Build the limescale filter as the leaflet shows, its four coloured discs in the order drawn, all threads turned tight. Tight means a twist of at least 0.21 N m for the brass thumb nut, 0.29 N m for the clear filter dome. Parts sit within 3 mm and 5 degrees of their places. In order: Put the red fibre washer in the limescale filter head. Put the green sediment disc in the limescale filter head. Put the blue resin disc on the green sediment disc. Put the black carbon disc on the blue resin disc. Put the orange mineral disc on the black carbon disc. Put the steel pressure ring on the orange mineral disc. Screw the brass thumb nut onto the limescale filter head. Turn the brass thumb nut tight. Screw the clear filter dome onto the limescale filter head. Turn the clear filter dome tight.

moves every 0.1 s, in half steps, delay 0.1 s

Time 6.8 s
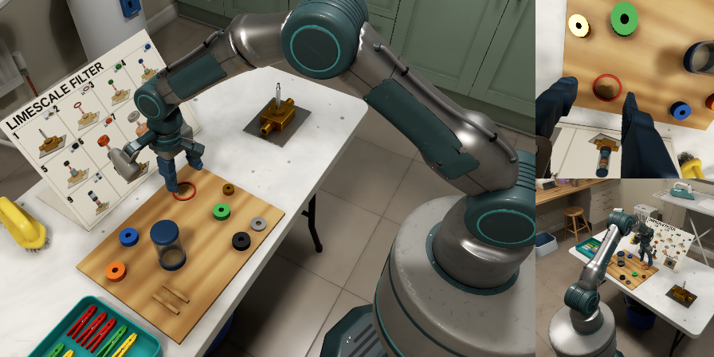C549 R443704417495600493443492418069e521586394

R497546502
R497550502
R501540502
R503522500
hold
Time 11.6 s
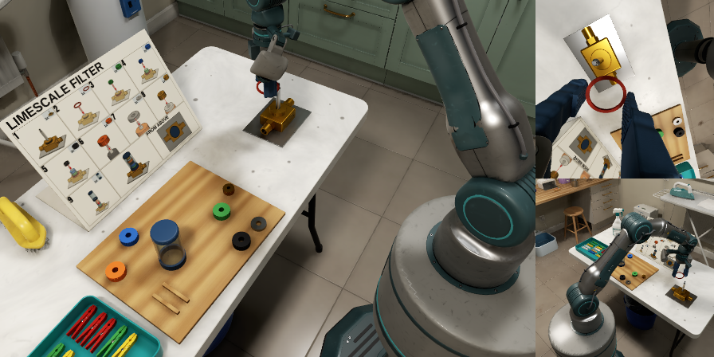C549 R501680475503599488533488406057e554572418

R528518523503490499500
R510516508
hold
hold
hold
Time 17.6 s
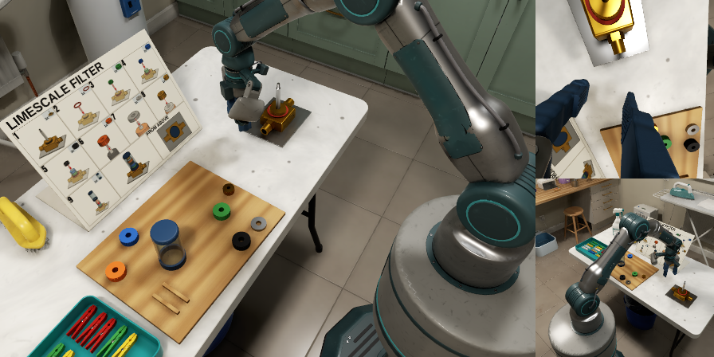C549 R483697461503600495544494410055e540578412

R464498381
R479500376501500503500
R494498374503500503500
R505500375
R510508379502500501500
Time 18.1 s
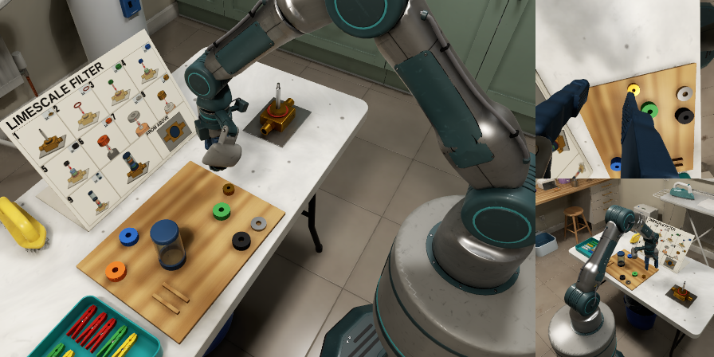C549 R471697426501600499544498410055e536571395

R511518392502500501500
R508526426
R507528463
R503518488
R504504497
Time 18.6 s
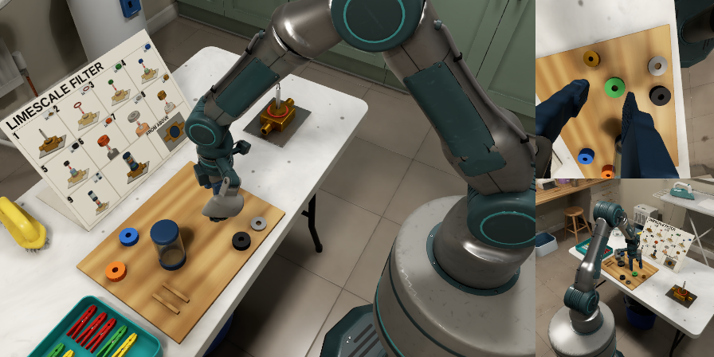C549 R473703402501600501544500410055e534568383

hold
hold
hold
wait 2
R504496502
hold
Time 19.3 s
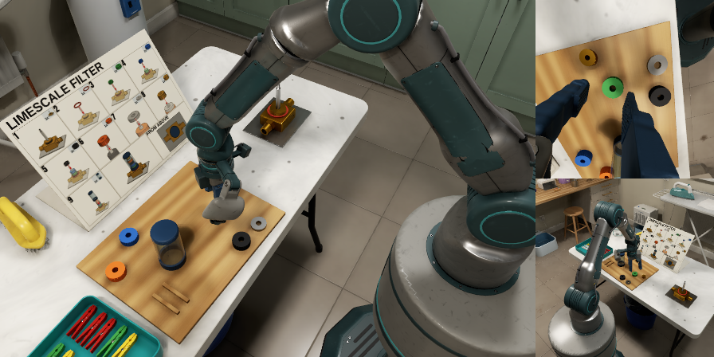C549 R473704402501600500544500410055e534569384

hold
hold
R504512502
R504530502
R504542502
R504544502
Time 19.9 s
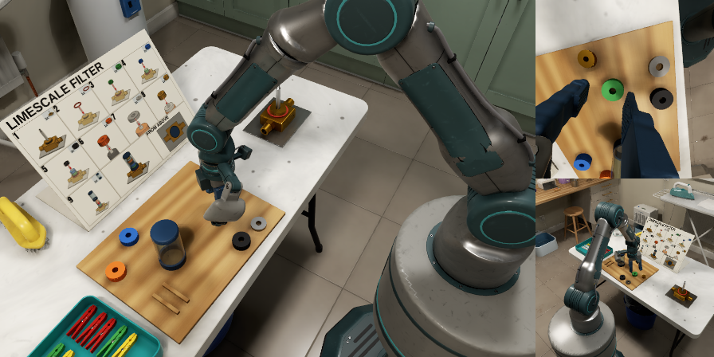C549 R473706402500600500544500410055e532570384

R503534504
R501522503
R501508503
hold
hold
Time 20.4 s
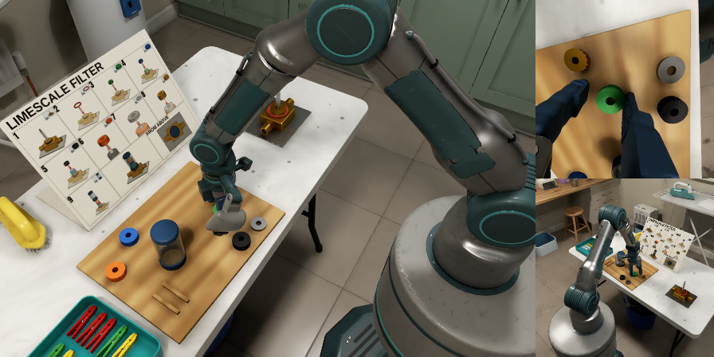C549 R473716403501600500544500410055e528575386

R503498499499500502479
hold
hold
hold
hold
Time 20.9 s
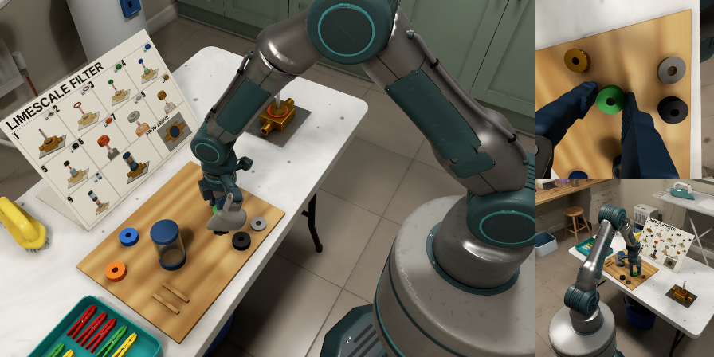C549 R473716403500600500544500410043e528575386

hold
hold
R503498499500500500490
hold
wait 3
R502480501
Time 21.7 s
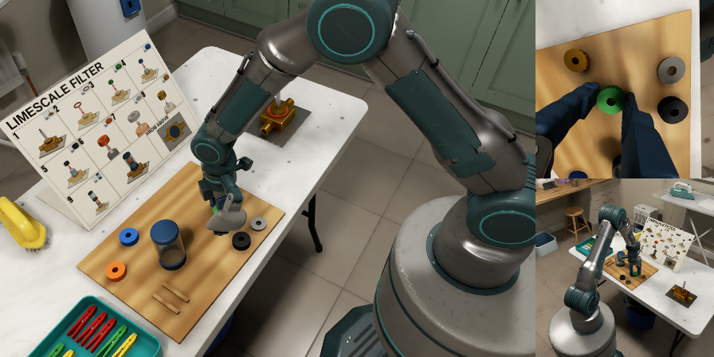C549 R473716403500600500544500410040e528575386

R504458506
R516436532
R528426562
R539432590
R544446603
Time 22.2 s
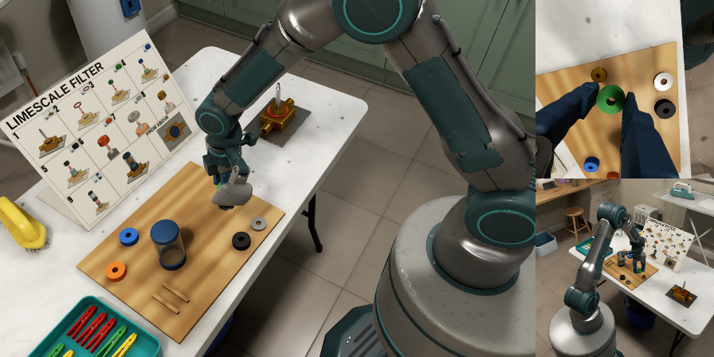C549 R477702412499600499544500410041e536568388

R548456609
R548458609
R547458611
R547458611
R547458611
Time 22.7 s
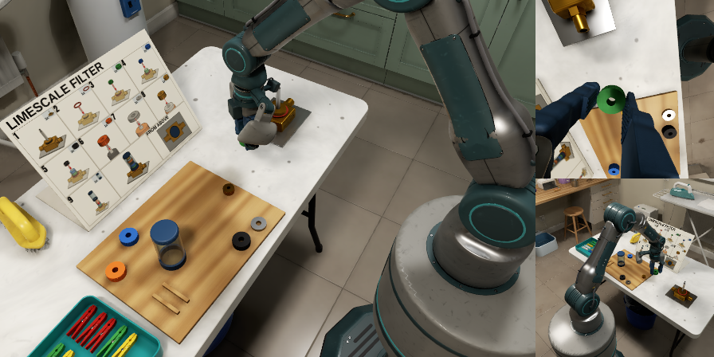C549 R489690442500600499544499410040e548564399

R547458611
R547460611
R548462609
R546468608
R543480600
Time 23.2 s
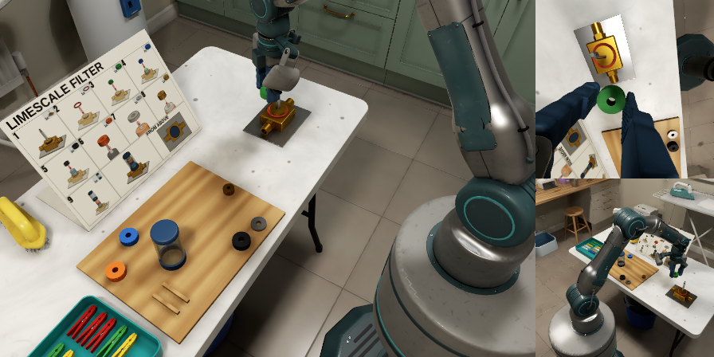C549 R502680473500600499544499410040e556566411

R531504570
R516520536
R506514511
hold
R500498496
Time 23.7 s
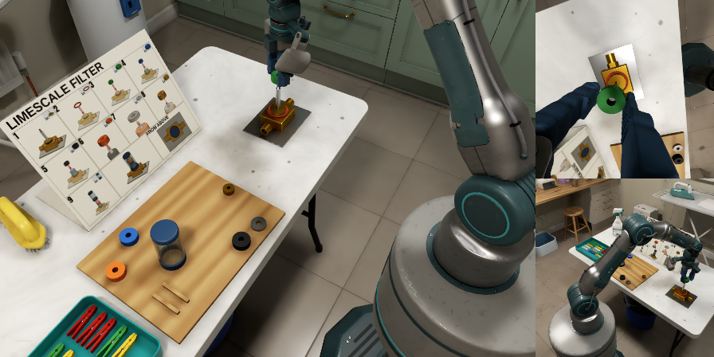C549 R507681487500600500544499410040e557571420

hold
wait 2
R499496497
hold
R500498496
hold
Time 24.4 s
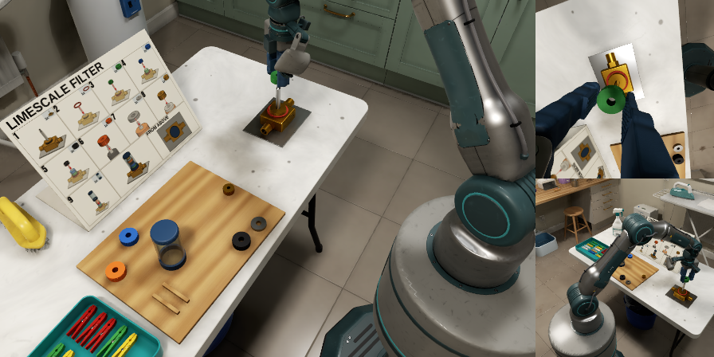C549 R507681486500600500544500410040e557571420

hold
hold
R500508500
R500520500
R501528498
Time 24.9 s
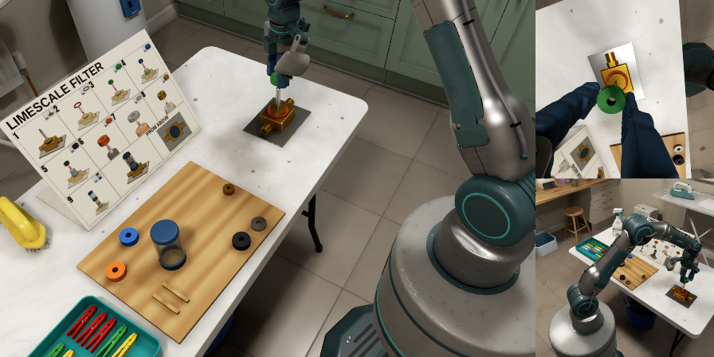C549 R507683486500600500544500410040e557571420

R501530498
R501540498
R501550498
R501560498
R501562498
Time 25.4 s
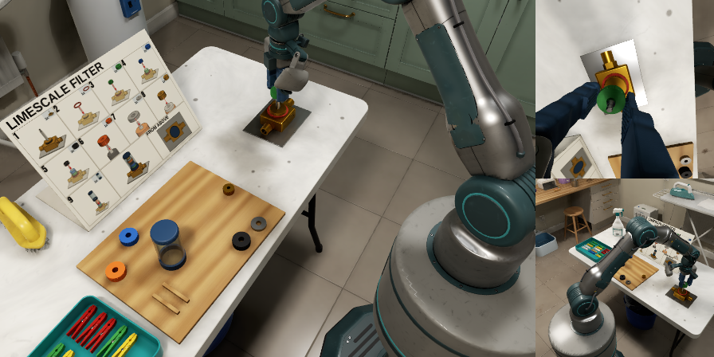C549 R507695486500600500544500410040e555575423

R501550498
R501530498
R501512498
hold
hold
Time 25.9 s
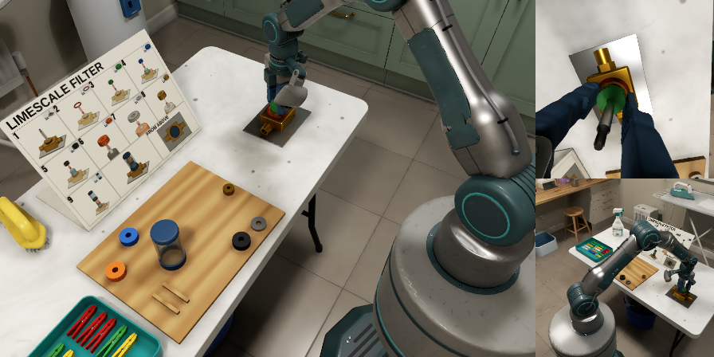C549 R507705486500600500544500410040e552580427

R501500498500500500510
hold
hold
hold
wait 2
R502482496
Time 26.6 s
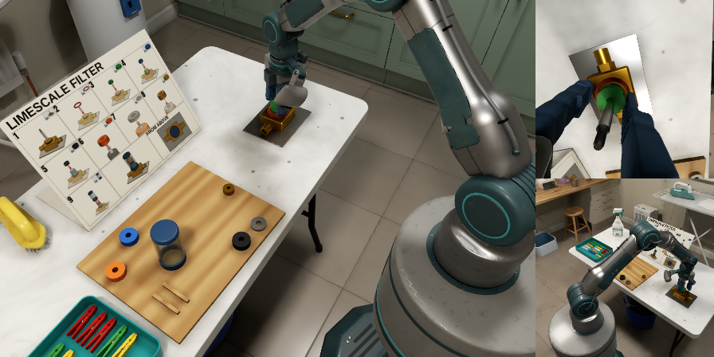C549 R507705486500600500544500410050e552580427

R498462490
R482438472
R463430451500500500505
R441448428
R425478411
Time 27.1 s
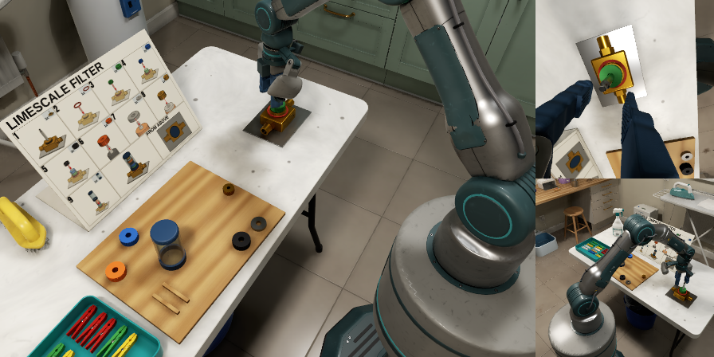C549 R503694481500600500544500410050e553574420

R420498404
R420504404
R420504404
R420506404
R421506405
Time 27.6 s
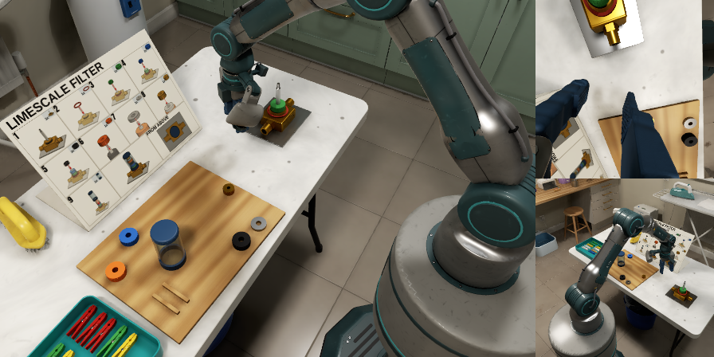C549 R479692452500600501544500410055e543572407

R421504405
R421504405
R421504405
R421506405
R421504405
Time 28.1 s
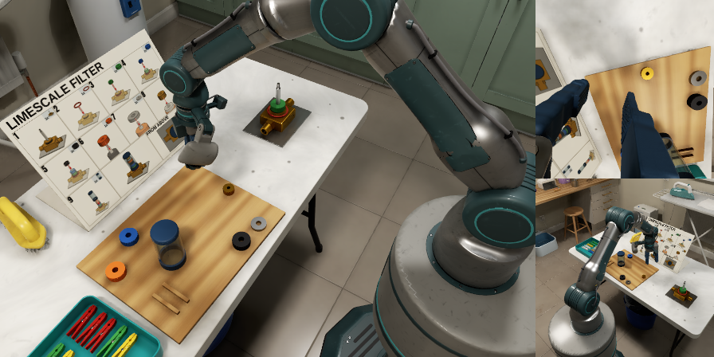C549 R457694426501600501544500410055e531576396

R421504405
R421504405
R420504407
R422506407
R426514409
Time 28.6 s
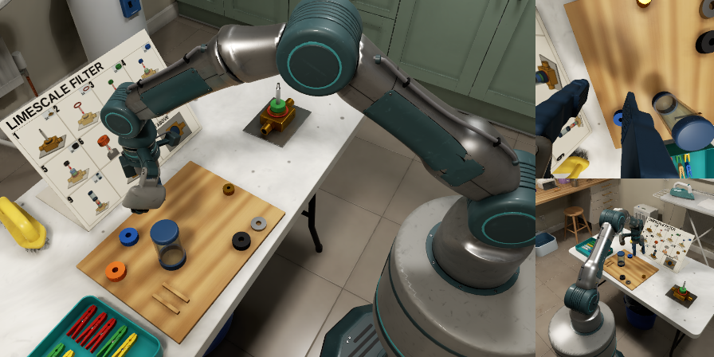C549 R435696400501600500544500410055e518585383

R433522417
R455528445
R479528474
R495516493
hold
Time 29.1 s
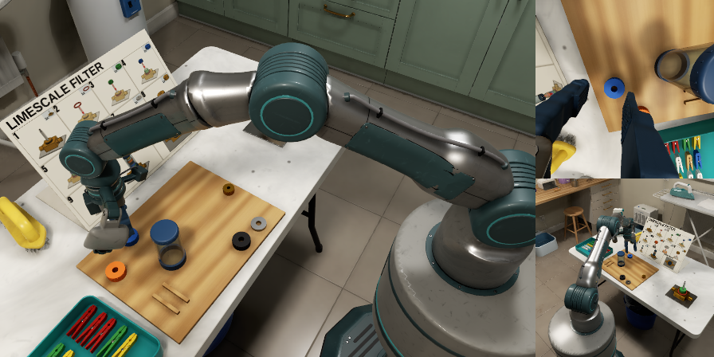C549 R422703384501600500544500410055e508599375

R503496499
hold
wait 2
R504496502
R505496503
hold
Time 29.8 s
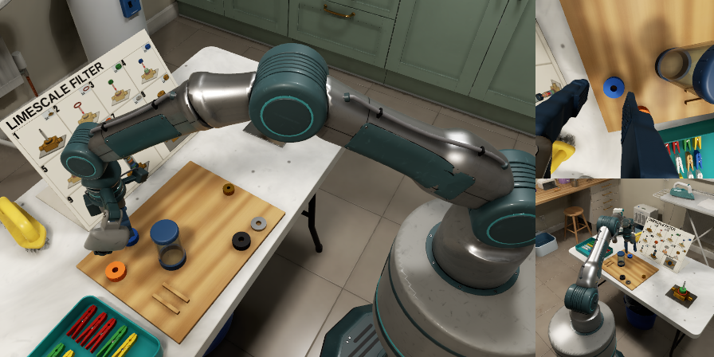C549 R422704384500600500544500410055e508599375

hold
hold
R504512500
R504528500
R504542500
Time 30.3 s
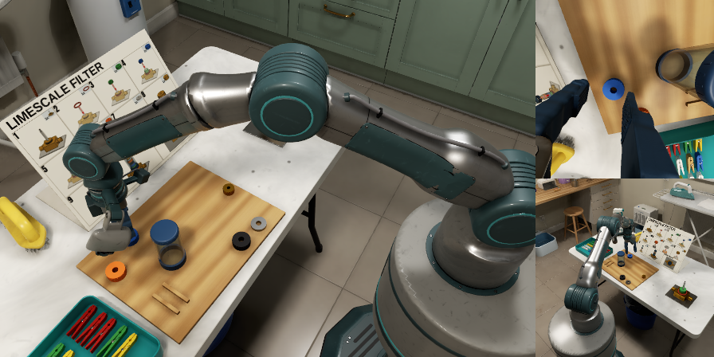C549 R422705384500600500544500410055e508599375

R502544501
R504536502
R501520503
R501508503
R502500501
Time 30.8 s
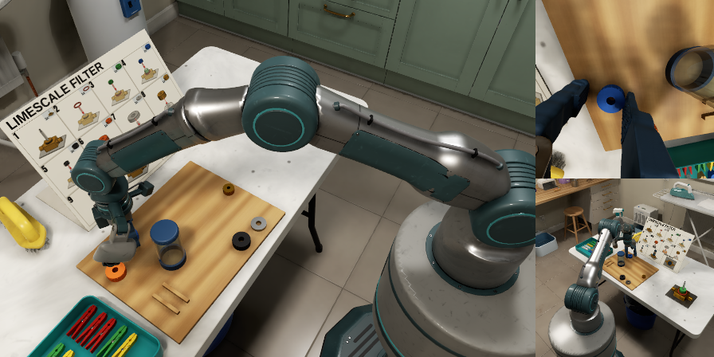C549 R422715385500600500544500410055e506604375

hold
hold
R503496499500500500479
hold
hold
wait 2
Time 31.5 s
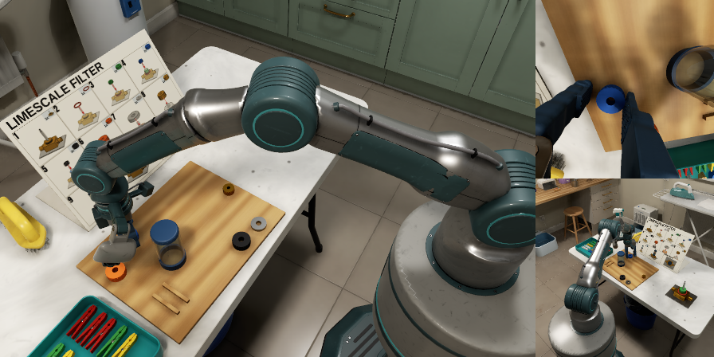C549 R422715385500600500544500410041e505605376

hold
hold
R502496501500500500492
hold
hold
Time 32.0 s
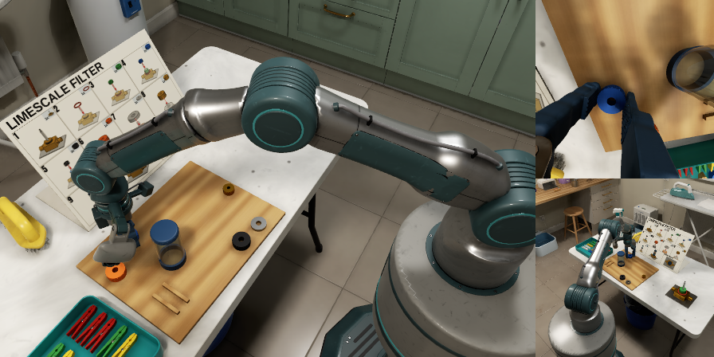C549 R422715385500600500544500410039e505605376

hold
R504478500
R507456503
R521430521
R539418543
R560426569
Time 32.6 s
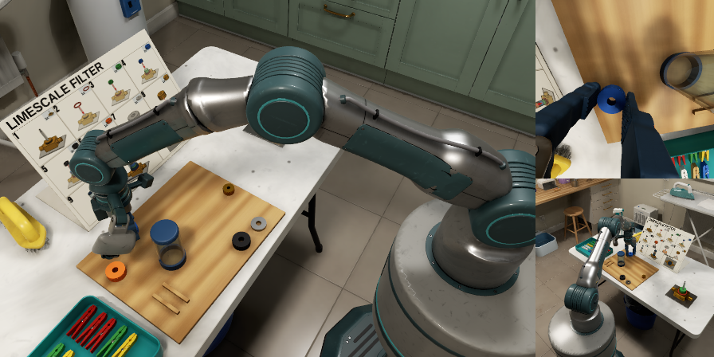C549 R424707387500600500544500410039e508599376

R575450585
R580466592
R581472594
R583472595
R585472596
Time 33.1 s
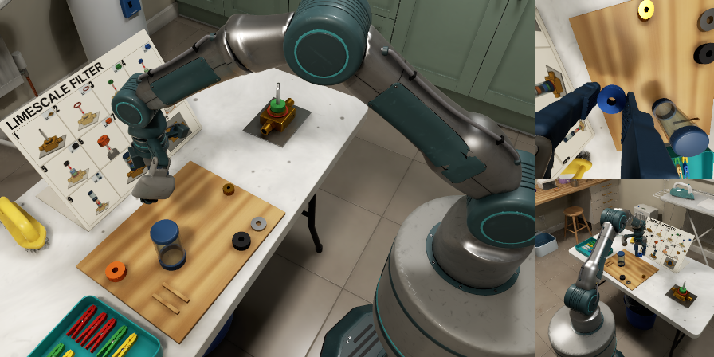C549 R443694409499600499544500410039e522581387

R583472595
R583474595
R583474595
R583472595
R582472597
